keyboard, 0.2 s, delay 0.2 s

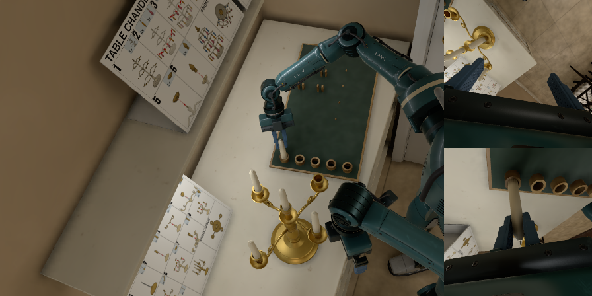R -109 1505 854, 6 87 -50, 99 0 12, 17. L 52 1045 341, 0 100 0, 22 0 -98, 110. Base. Camera 1626, -18 85 49, 98 21 0

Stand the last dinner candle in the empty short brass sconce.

R> d2 r28 s4 x17
